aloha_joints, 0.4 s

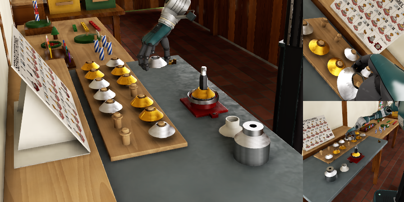R joints 29 62 -51 116 24 -66 68, 503 -253 145, 3 1 -100, 97 -22 3, 73, tips 15 3 124, 24 90 125, 6 91 125, -10 41 64, -21 39 57. Torso joints 825. Base. Camera 1467 656 615, -65 -63 -42, -68 73 -4
[0.500, 1.079, -0.894, 2.016, 0.418, -1.150, 1.190, 0.76, 0.015, 0.003, 0.124, 0.024, 0.090, 0.125, 0.006, 0.091, 0.125, -0.010, 0.041, 0.064, -0.021, 0.039, 0.057, 0.825, 0.000, 0.000, 0.000]

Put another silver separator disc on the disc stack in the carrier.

[0.544, 0.983, -0.953, 2.211, 0.376, -1.343, 1.215, 0.73, 0.015, 0.004, 0.124, 0.024, 0.089, 0.125, 0.006, 0.091, 0.125, -0.010, 0.041, 0.064, -0.021, 0.039, 0.058, 0.824, 0.000, 0.000, 0.000]
